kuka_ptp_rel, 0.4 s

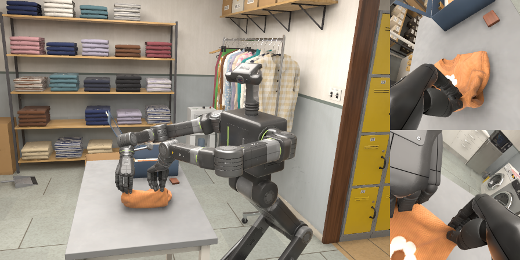R joints 72 40 -65 85 93 -61 -29, 550 -127 96, 2 9 -100, 41 91 9, 1, tips 14 35 125, 19 52 126, 4 49 127, -13 47 122, -28 49 109. L joints 95 15 -97 95 93 -52 -8, 421 -87 96, 3 11 -99, -7 99 11, 0, tips 13 -37 125, 19 -52 126, 4 -52 126, -12 -47 122, -27 -49 109. Torso joints 273. Base. Camera 982 1107 713, -50 -83 -26, -86 51 4

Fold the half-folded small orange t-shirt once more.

R: PTP_REL {A1 0.81, A2 -4.59, A3 -3.88, A4 -3.74, A5 -2.61, A6 1.56, A7 1.33}
R: GRIP(0.0)
L: PTP_REL {A1 -3.90, A2 4.67, A3 -0.09, A4 0.62, A5 0.08, A6 2.86, A7 -5.05}
SET_torso({t1 -1.0})
